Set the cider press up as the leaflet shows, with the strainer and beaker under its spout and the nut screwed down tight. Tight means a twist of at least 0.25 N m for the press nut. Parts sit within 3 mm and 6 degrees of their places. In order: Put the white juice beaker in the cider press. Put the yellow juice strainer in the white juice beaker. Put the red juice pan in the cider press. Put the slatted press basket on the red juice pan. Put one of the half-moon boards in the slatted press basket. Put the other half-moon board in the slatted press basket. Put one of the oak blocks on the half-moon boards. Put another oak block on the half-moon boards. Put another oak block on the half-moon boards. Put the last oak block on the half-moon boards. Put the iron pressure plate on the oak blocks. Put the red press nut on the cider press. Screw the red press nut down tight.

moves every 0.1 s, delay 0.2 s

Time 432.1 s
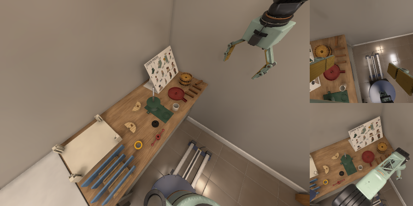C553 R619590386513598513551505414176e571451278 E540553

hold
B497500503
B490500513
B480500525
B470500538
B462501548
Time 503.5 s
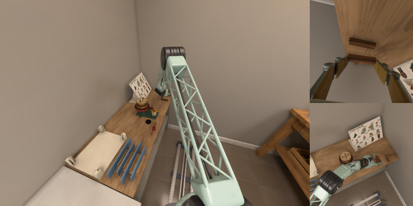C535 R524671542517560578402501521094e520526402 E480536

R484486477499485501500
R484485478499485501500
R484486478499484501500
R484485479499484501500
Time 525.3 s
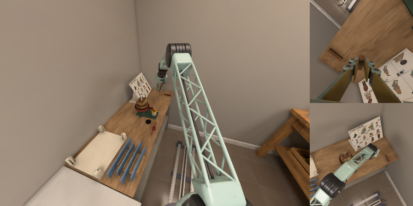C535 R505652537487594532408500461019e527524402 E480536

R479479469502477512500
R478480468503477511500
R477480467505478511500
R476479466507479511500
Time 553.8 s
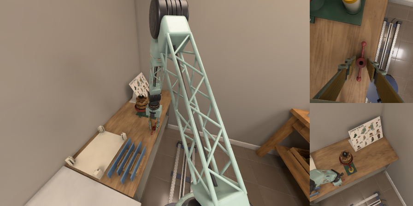C535 R493684417499600500596501473034e507491373 E480536

hold
hold
R499490501
R498479502
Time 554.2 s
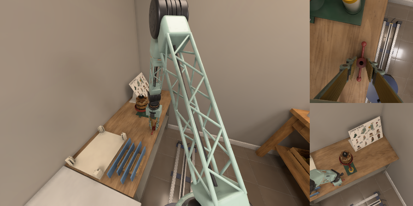C535 R493685417499600500596500473034e507491374 E480536

R495468507500499500500
R490463515500497500500
R486460520499496499500
R483459524500496500500
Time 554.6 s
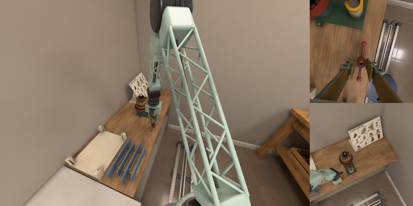C535 R490672420499600500597501475034e508484366 E480536

R481459526500495500500
R481458527501494501500
R480459527501494501500
R481460526500494501500
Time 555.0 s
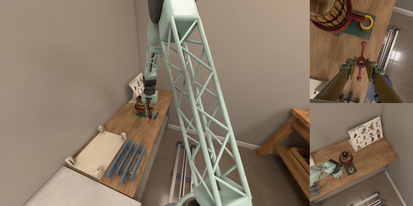C535 R483654431500600499599500483034e507479360 E480536

R480460527501493500500
R480460528501493500500
R480461528501493501500
R479462529501493501500
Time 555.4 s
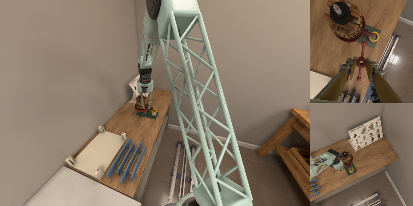C535 R475638441500600499600500492034e506477358 E480536

R478463530501494501500
R477465532501494501500
R476472535501494501500
R476480538501495501500
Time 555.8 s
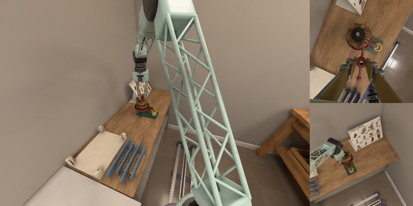C535 R465621454500600499600500502034e503478358 E480536

R482497539501496500500
R492512538501497501500
R504517529
R512513518502500501500
